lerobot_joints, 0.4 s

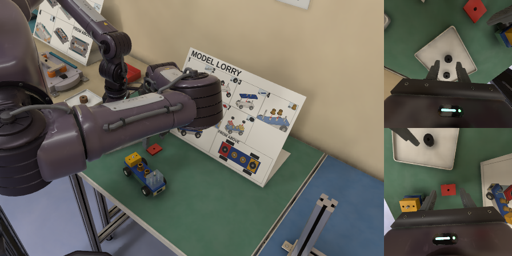R joints 86 -2 -113 81 -55 4 67, 409 121 49, -6 21 -98, 96 29 0, 58. L joints 94 59 -123 125 -64 -15 116, 338 236 61, 0 0 -100, -58 -81 0, 40. Torso joints 827. Base. Camera 125 -615 807, 37 65 -67, 88 -47 4
{"right_j1.pos": 86.4, "right_j2.pos": -1.6, "right_j3.pos": -113.1, "right_j4.pos": 81.4, "right_j5.pos": -54.9, "right_j6.pos": 4.5, "right_j7.pos": 67.3, "right_grip.pos": 53, "left_j1.pos": 94.5, "left_j2.pos": 59.3, "left_j3.pos": -123.3, "left_j4.pos": 125.0, "left_j5.pos": -63.7, "left_j6.pos": -14.8, "left_j7.pos": 115.8, "left_grip.pos": 37, "t1.pos": 827.3, "forward.pos": 0.0, "left.pos": 0.0, "turn_left.pos": 0.0}

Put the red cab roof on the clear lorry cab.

{"right_j1.pos": 82.5, "right_j2.pos": -2.3, "right_j3.pos": -115.2, "right_j4.pos": 77.8, "right_j5.pos": -52.0, "right_j6.pos": 2.9, "right_j7.pos": 65.0, "right_grip.pos": 17, "left_j1.pos": 94.5, "left_j2.pos": 59.4, "left_j3.pos": -123.3, "left_j4.pos": 125.0, "left_j5.pos": -63.7, "left_j6.pos": -14.8, "left_j7.pos": 115.8, "left_grip.pos": 37, "t1.pos": 827.4, "forward.pos": 0.1, "left.pos": 0.1, "turn_left.pos": 0.0}
